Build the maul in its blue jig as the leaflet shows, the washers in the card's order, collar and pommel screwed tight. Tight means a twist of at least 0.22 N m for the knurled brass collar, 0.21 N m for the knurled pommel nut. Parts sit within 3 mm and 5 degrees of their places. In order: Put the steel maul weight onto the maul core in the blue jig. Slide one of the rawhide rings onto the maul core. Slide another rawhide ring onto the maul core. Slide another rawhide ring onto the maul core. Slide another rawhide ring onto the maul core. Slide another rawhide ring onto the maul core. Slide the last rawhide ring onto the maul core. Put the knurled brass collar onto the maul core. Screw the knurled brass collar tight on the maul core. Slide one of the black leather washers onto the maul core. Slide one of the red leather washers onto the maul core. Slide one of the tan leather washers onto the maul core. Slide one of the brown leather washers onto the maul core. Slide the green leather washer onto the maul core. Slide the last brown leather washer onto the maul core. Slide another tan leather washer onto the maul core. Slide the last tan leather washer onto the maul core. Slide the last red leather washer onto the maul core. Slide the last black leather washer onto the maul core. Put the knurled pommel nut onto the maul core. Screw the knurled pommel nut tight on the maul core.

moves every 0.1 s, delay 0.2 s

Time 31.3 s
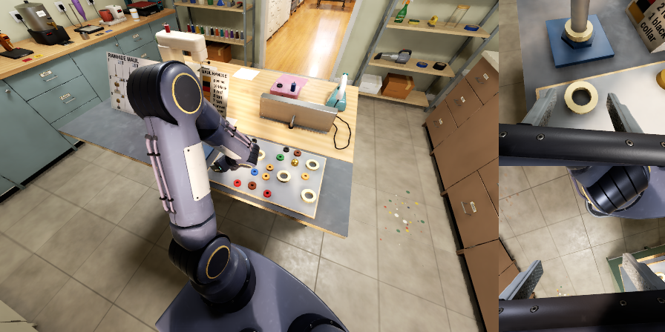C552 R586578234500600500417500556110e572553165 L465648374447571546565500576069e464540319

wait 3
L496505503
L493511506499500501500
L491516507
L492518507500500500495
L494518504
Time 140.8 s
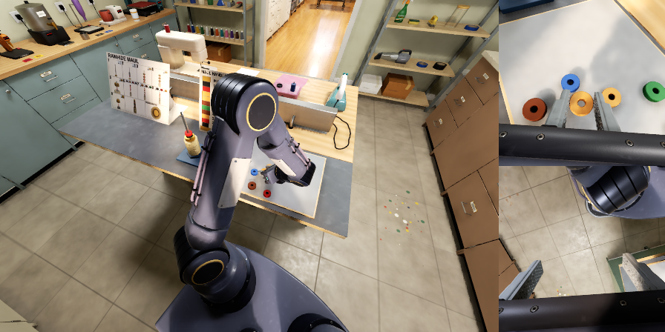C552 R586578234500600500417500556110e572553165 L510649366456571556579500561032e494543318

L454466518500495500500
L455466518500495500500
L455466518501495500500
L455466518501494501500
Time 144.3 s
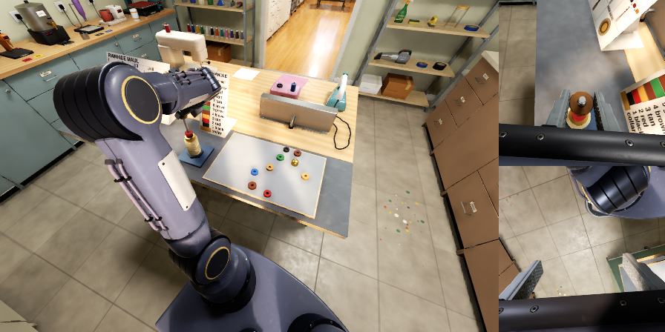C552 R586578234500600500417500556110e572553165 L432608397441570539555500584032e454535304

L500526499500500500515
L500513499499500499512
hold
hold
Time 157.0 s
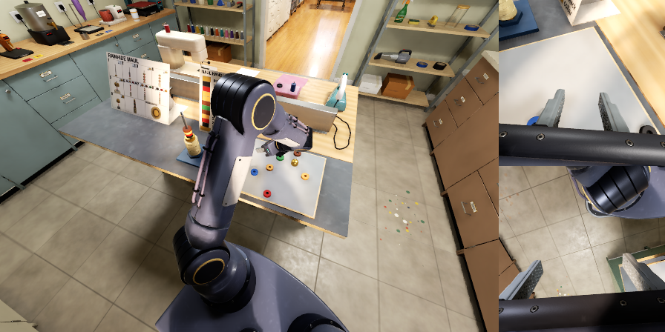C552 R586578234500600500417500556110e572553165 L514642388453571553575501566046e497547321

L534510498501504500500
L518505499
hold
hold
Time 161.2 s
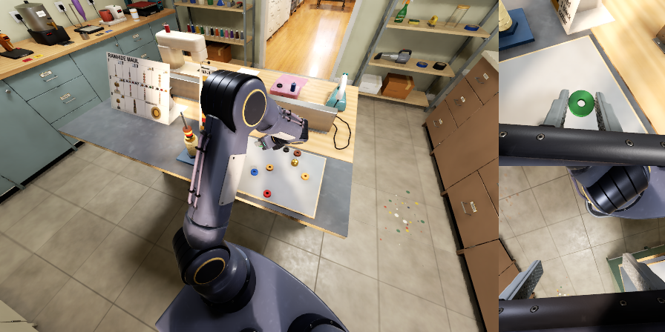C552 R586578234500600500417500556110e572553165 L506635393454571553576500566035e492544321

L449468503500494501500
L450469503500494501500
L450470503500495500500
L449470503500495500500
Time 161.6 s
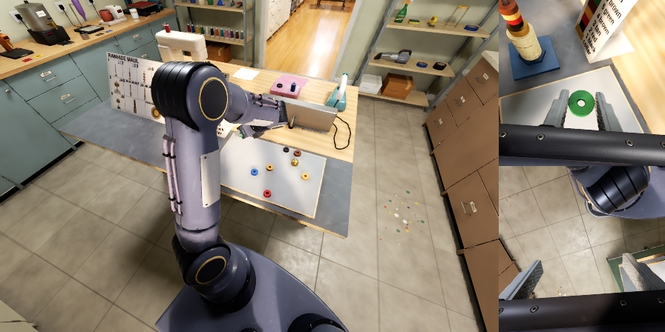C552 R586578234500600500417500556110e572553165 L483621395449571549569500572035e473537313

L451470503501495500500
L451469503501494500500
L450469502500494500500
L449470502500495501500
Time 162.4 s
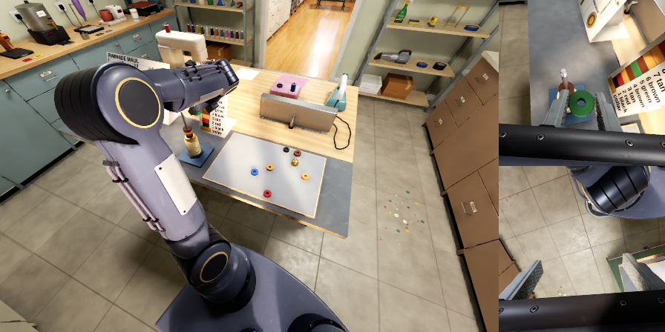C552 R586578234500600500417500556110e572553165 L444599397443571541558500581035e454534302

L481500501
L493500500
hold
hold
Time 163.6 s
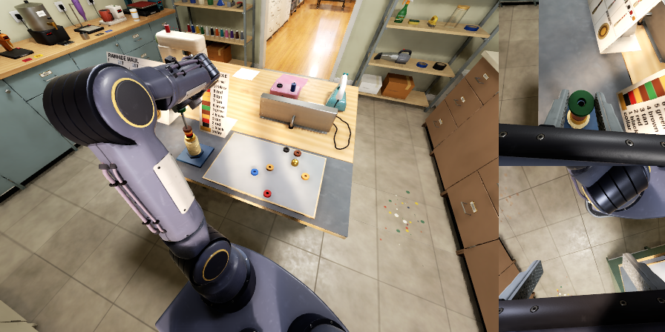C552 R586578234500600500417500556110e572553165 L432598397441571538555500584035e452534301

L499502501501500500500
L499506501
L499511499
L500519499
L500526499
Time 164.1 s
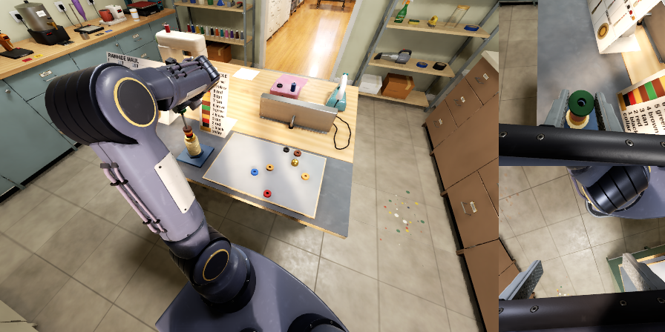C552 R586578234500600500417500556110e572553165 L432599398441571539555500584035e453535301

L501533499
L501537499
L500531500
L501522499500500499515
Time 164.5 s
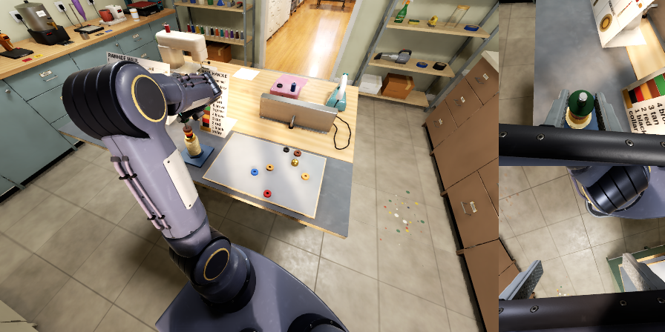C552 R586578234500600500417500556110e572553165 L432611397441571539555500584035e455535305

L501510499500500499512
hold
hold
hold
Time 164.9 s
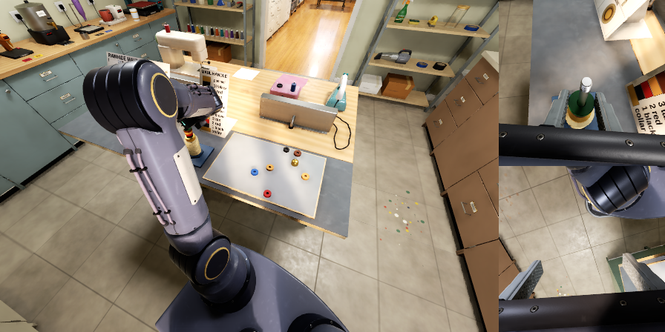C552 R586578234500600500417500556110e572553165 L432619397441571539554500584035e458536309

hold
L499499499
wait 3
L510498494
L522498488500501500500
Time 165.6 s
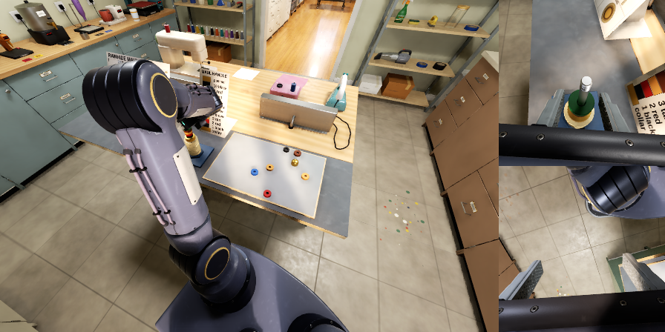C552 R586578234500600500417500556110e572553165 L432619397441571539555500584047e458536309

L537501487500503501500
L546506490500505501500
L553511495500507500500
L553513498500508500500
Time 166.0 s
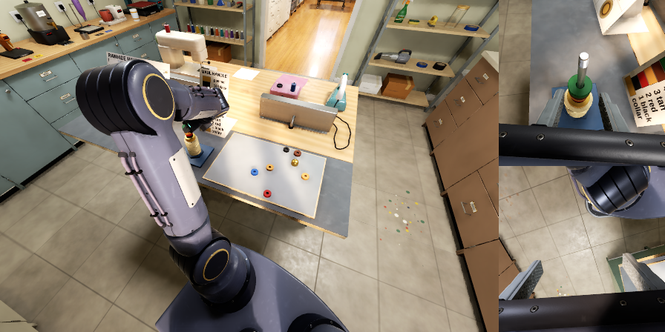C552 R586578234500600500417500556110e572553165 L440619394442571540556500583047e458535307

L554513499500509500500
L555513499500509500500
L553513500500508500500
L554514500500509500500
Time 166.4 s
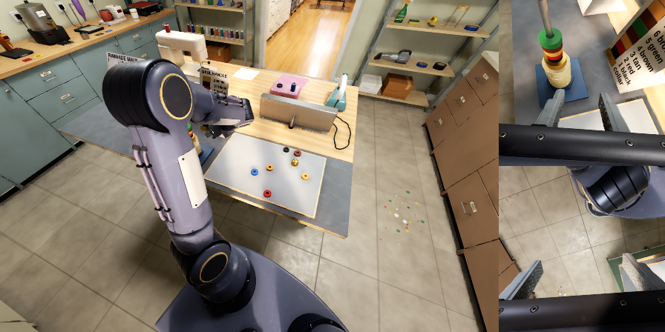C552 R586578234500600500417500556110e572553165 L462624393446571546565500576047e464536310

L553514500500509499500
L553513500500509499500
L554513500500509500500
L554513499500509500503
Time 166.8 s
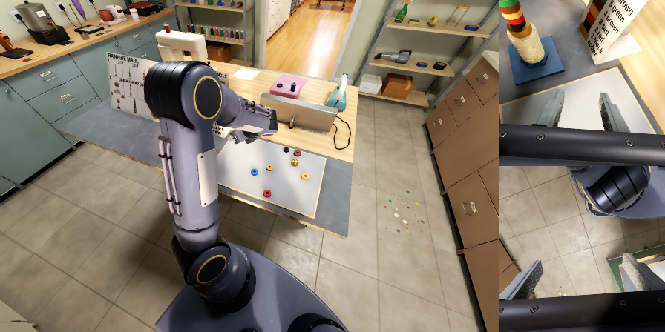C552 R586578234500600500417500556110e572553165 L485630393452570552574500568047e475538315

L553513499500508500500
L554513499500509499500e534512505
L553514500500509500496
L553513500500509500500
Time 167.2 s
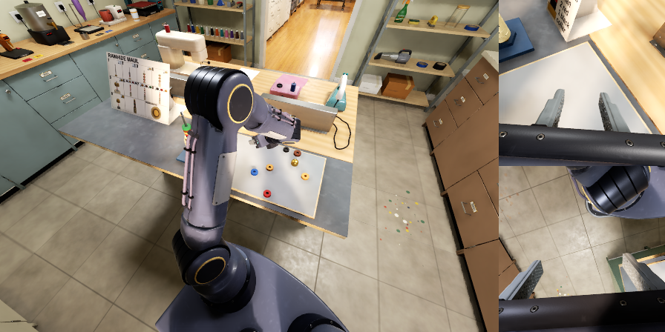C552 R586578234500600500417500556110e572553165 L507635394459570558581500558050e488543320

L553513499500509500500
L553512499500509499505
L553513499501509499500
L552513499501509499500
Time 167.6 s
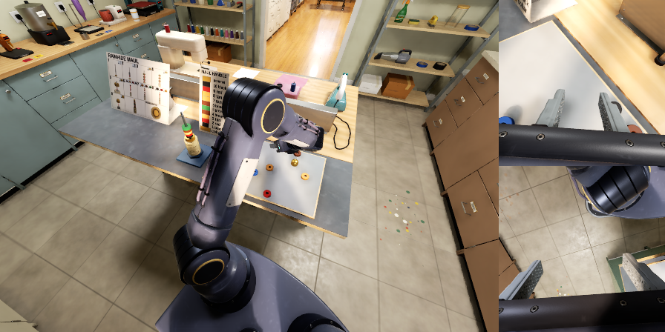C552 R586578234500600500417500556110e572553165 L530641394466571562588501547046e502549322

L542510499500507500500
L532507499500505500500
L516504500
L506501500500502499500
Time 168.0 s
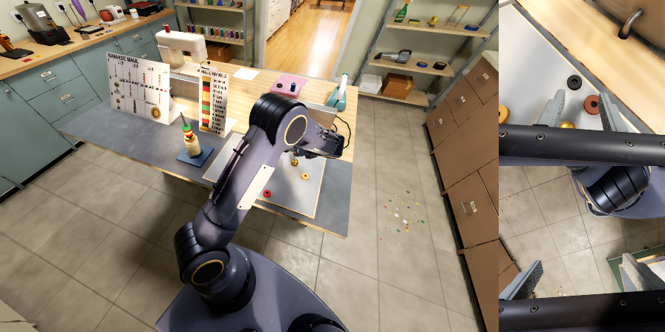C552 R586578234500600500417500556110e571553165 L550647394474570566593500537045e513557323

hold
hold
hold
hold
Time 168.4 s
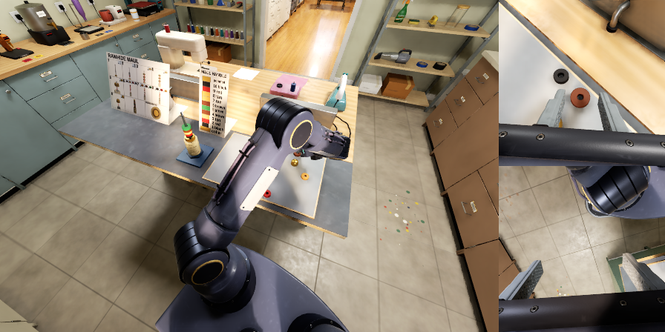C552 R586578234500600500417500556110e571553165 L555648394476571567594500534045e515559323

L498499500
hold
L498499500
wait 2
L497505504
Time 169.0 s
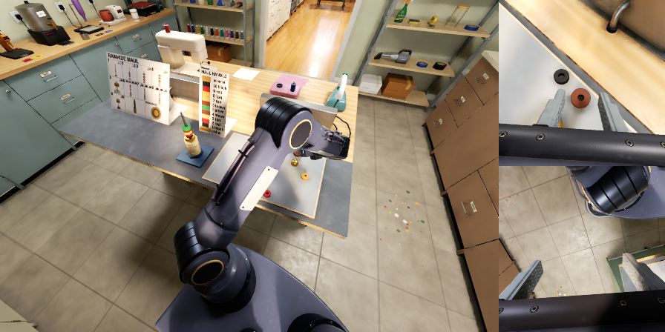C552 R586578234500600500417500556110e572553165 L555648394476571567594500534045e515559323

L495511508
L494517511
L495519510500499500496
L496519506
L498515502
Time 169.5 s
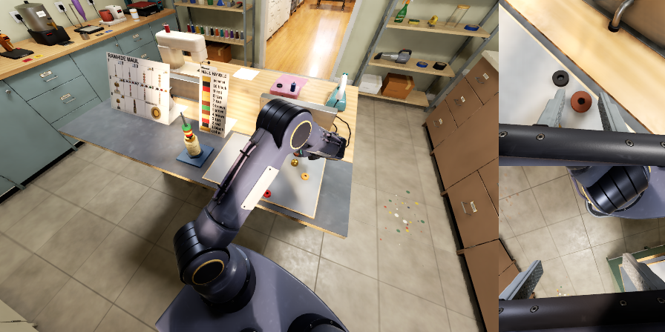C552 R586578234500600500417500556110e572553165 L554651397476571567594500534045e516561325

L498509500
L499503500
hold
L499499500500501500460
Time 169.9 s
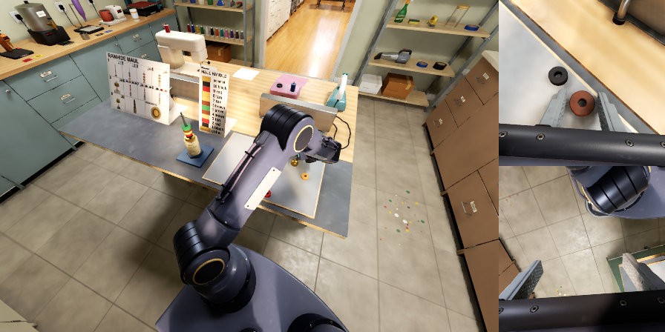C552 R586578234500600500417500556110e571553165 L553658399475571566594500535041e518565327

hold
L499499500500500500500
hold
hold
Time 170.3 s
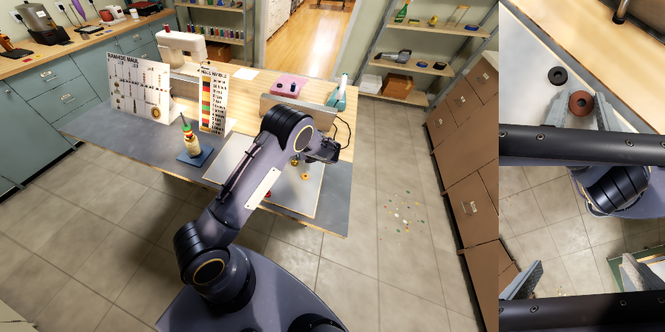C552 R586578234500600500417500556110e571553165 L553658399476571567594500534034e518565327

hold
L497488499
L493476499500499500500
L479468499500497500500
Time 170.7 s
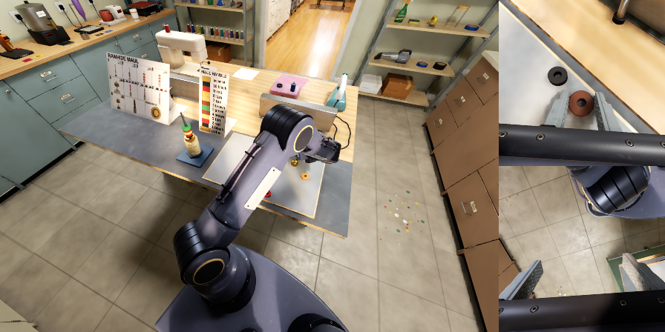C552 R586578234500600500417500556110e571553165 L553657399475571566594500535034e517564327

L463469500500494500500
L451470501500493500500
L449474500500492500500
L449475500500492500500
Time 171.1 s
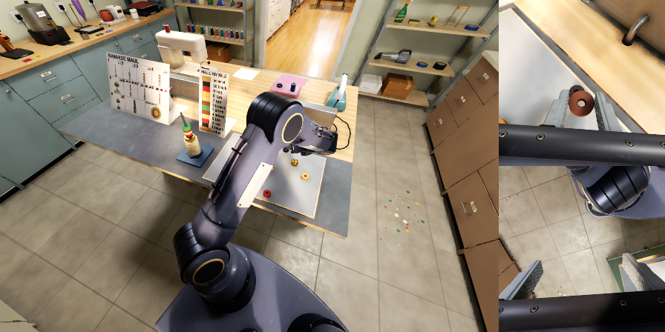C552 R586578234500600500417500556110e571553165 L543646399472571565592500540035e511557325

L449475500500492500500
L449475500500492500500
L448475499500492500500
L448475499500492500500
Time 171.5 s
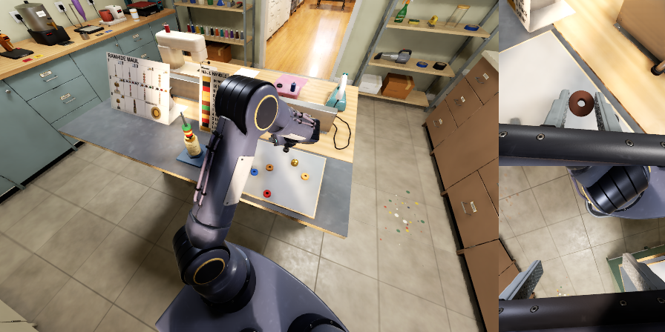C552 R586578234500600500417500556110e572553165 L522635399465571562587500549034e497547322

L447474499500492501500
L450475500500492501500
L449475500500492500500
L449475499500492500500
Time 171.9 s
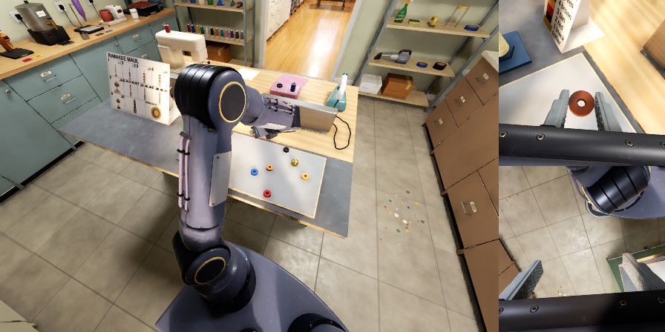C552 R586578234500600500417500556110e572553165 L501625398459570558581500558034e483540317

L448474499500492500500
L450475499500492500500
L448475499500492500500
L449475499500492500500
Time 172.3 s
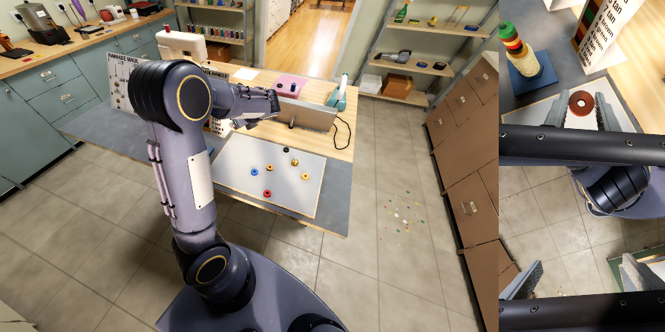C552 R586578234500600500417500556110e572553165 L480615398453571553574500567034e470536312

L448474500500492501500
L450474500500492501500
L450475499500492500500
L448480499500492500500
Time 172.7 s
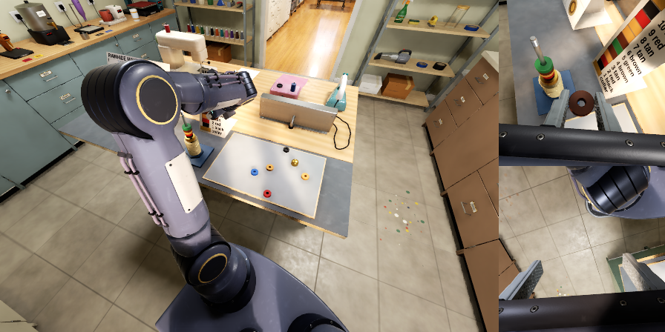C552 R586578234500600500417500556110e572553165 L459605398447571547566500575034e460535306

L448485499500492500500
L455493499501493500500
L466498499501495500500
L482501499500497501500
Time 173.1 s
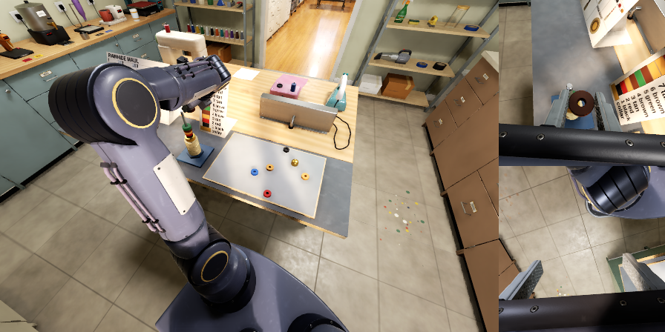C552 R586578234500600500417500556110e572553165 L437597397442571540556500583034e453534301

L494500500
hold
hold
hold
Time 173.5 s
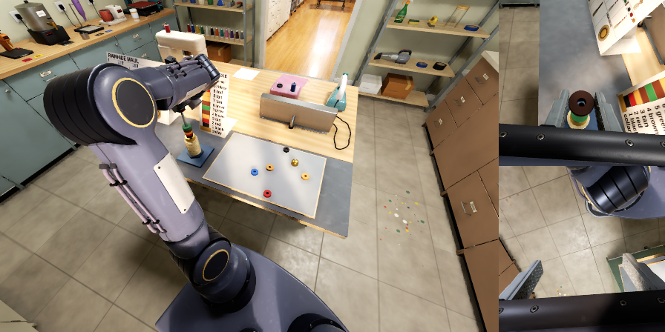C552 R586578234500600500417500556110e572553165 L432598397440570538554500584034e452534301

hold
L501500499
hold
L501500499
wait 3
L500500500
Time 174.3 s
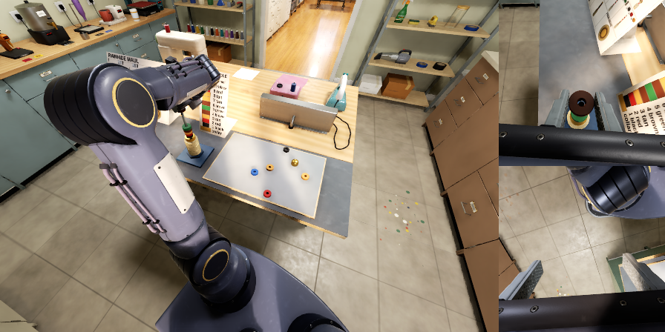C552 R586578234500600500417500556110e572553165 L432598397440570538554500584034e453534301

L499502501
L499505500
L499510500
L500516499
L500522499
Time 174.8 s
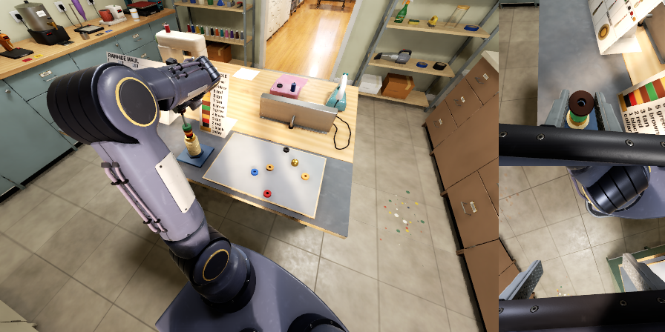C552 R586578234500600500417500556110e572553165 L432599397440570538554500584034e453535301

L500528499
L500533500
L500528499
L500519499500500499514
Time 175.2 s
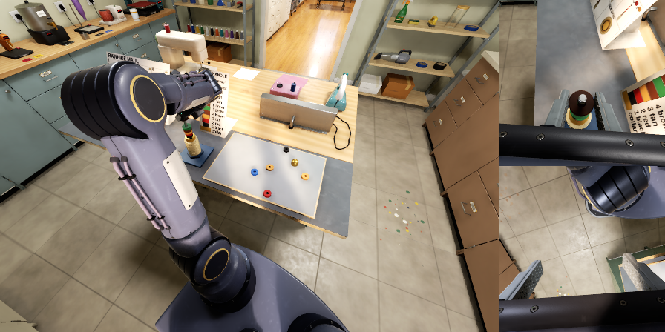C552 R586578234500600500417500556110e572553165 L432609397440570538554500584034e455535304

L500508499500500499512
hold
hold
hold
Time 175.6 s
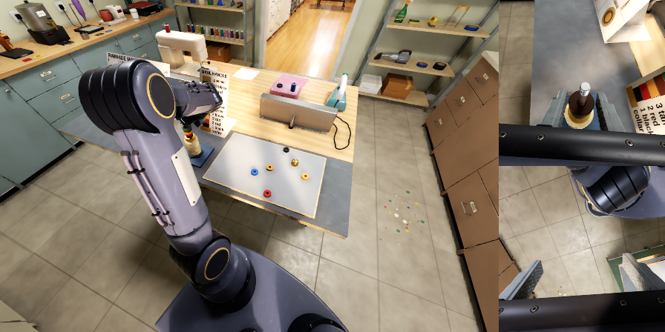C552 R586578234500600500417500556110e572553165 L432616397440571538554500584048e457536308

hold
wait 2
L511499493
L524499486500501500500
L539504482500503500500
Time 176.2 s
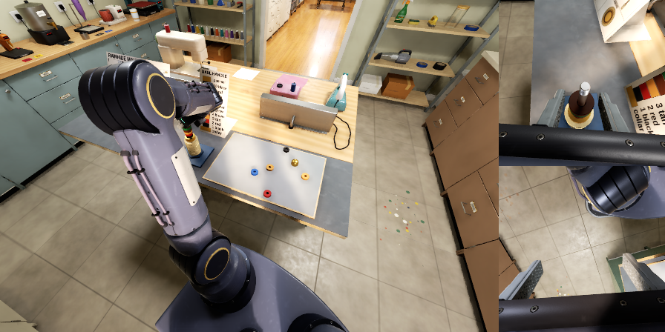C552 R586578234500600500417500556110e572553165 L433616396441571538554500584046e457536307

L547510482500504500500
L552517483500505500500
L554520485500506500500
L554521486500506500500
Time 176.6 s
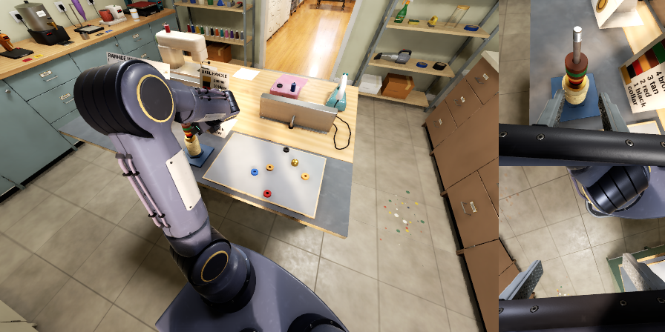C552 R586578234500600500417500556110e572553165 L449619391442571541558500582046e458535306

L552520487500506500503
L552520486500506500500
L552520486500506500500
L552520486500506499500
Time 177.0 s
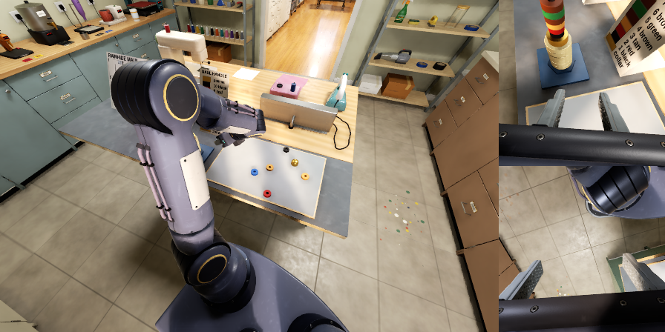C552 R586578234500600500417500556110e572553165 L471628385446570546565500576046e466536310

L554521486499507499503
L554521486499506499495
L553521486500506500500
L553520486500506500500
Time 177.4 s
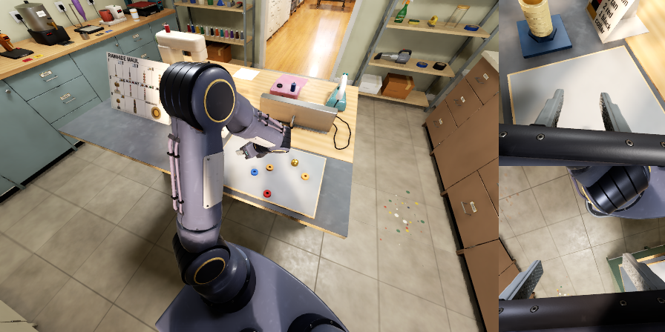C552 R586578234500600500417500556110e572553165 L494636380450571550571500570049e479538315

L551519486500506500500
L543517488500506499500
L533513491500505499500
L518507495
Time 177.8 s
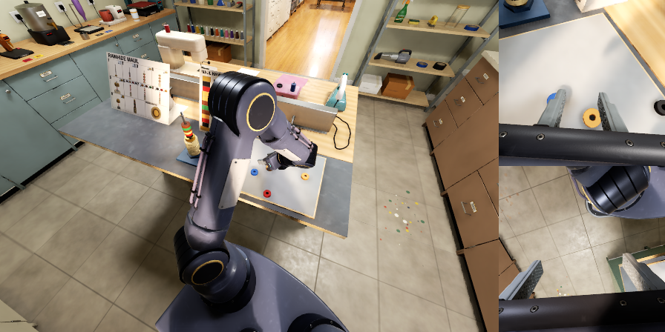C552 R586578234500600500417500556110e572553165 L515645374454570554577500564044e495544318

hold
hold
hold
hold
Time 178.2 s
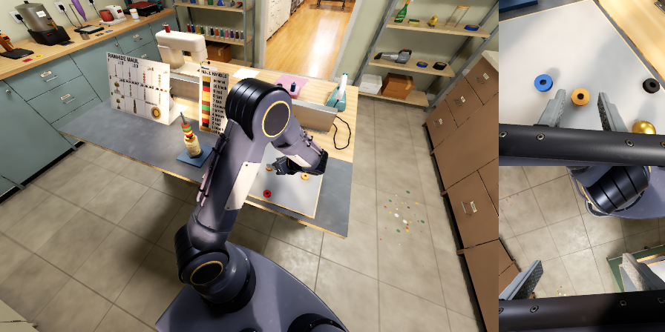C552 R586578234500600500417500556110e572553165 L522648373457571556579500562044e502547318

hold
L498499500
hold
hold
hold
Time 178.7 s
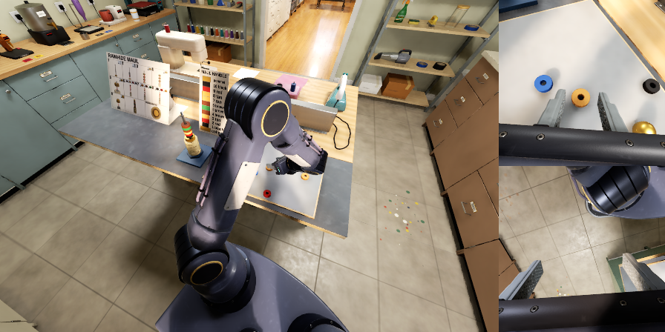C552 R586578234500600500417500556110e572553165 L522647373457571556579500562044e502546318

L495505503
L493511507
L491517509
L493519508500500500495
L494519505
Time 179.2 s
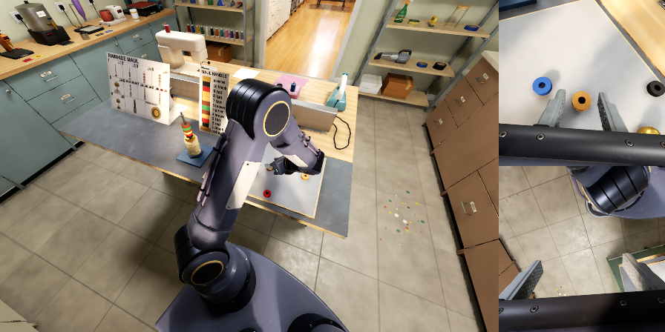C552 R586578234500600500417500556110e572553165 L520651375457571556579500562044e502547319

L497516502
L498509500500500500500
hold
hold
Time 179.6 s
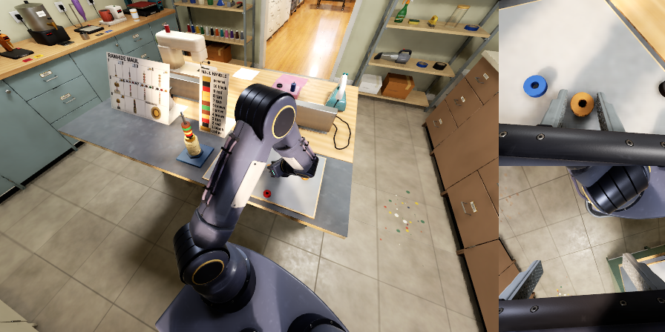C552 R586578234500600500417500556110e572553165 L518658377456571556579500562039e505551322

L499499500500500500461
hold
hold
L500500499
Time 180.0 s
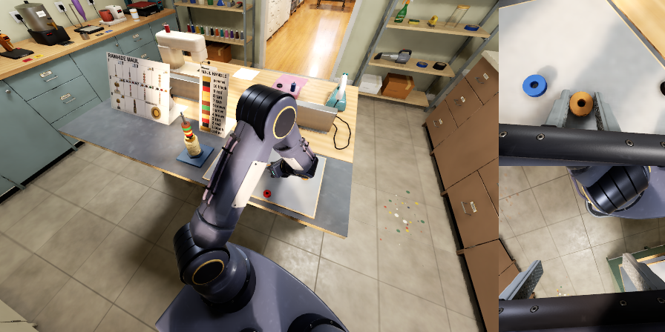C552 R586578234500600500417500556110e572553165 L518658377456571556579500562032e506552323

hold
hold
hold
L497486500
L492473501
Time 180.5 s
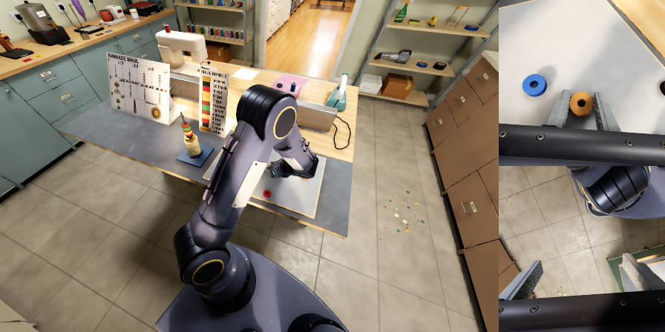C552 R586578234500600500417500556110e572553165 L519658377456571556579500562032e506552323

L478464504500498500500
L463463508500496500500
L454464512500494500500
L451465512500494500500
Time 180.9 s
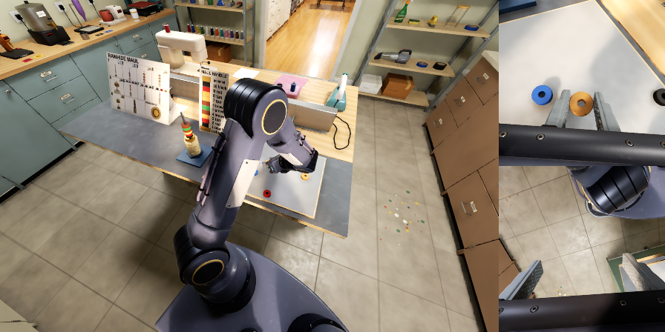C552 R586578234500600500417500556110e571553165 L515649377456571555578500562032e499547320

L451465512500494500500
L453466511500495500500
L452466511500495500500
L451466511501495501500
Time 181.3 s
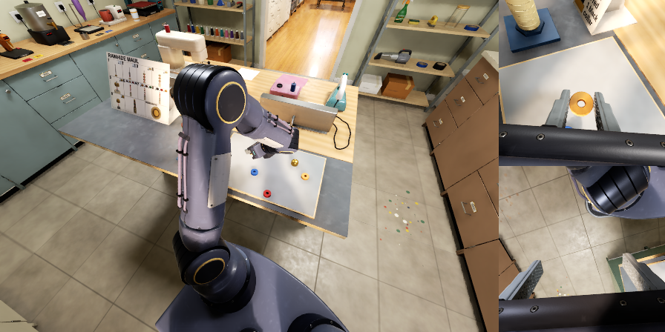C552 R586578234500600500417500556110e572553165 L494633383452571551572500569032e477538314

L452466511501495501500
L453466512500494500500
L452466512500494500500
L453466511500495500500
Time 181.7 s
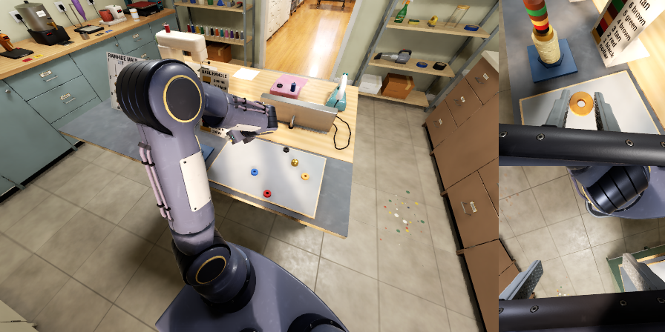C552 R586578234500600500417500556110e572553165 L477621387448571548568500573032e466535309

L453466511501495500500
L451466511500494500500
L451471511500494501500
L450476512500495501500
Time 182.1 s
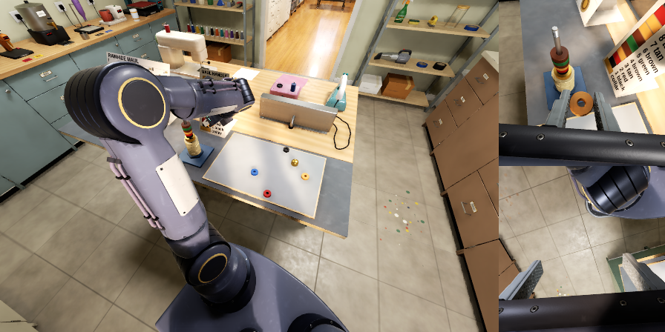C552 R586578234500600500417500556110e572553165 L457607391445571544562500578032e455534302

L455487511501496500500
L465496508501496500500
L480500505
hold
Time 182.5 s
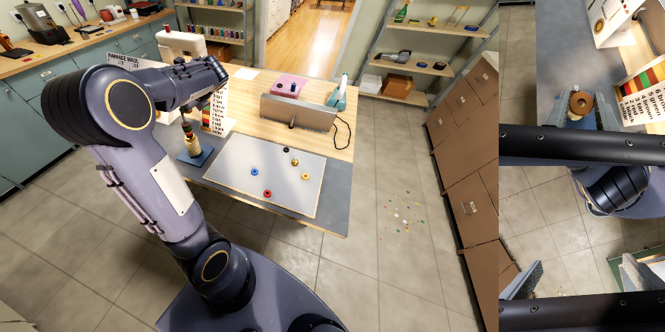C552 R586578234500600500417500556110e572553165 L437597396442571539556500583032e452534300

L500500500
hold
L500500499
hold
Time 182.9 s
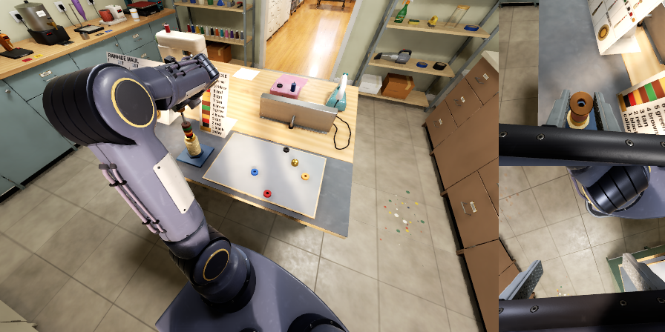C552 R586578234500600500417500556110e572553165 L432598397441571539555500584032e452535301

L501500499
hold
L501500499
hold
hold
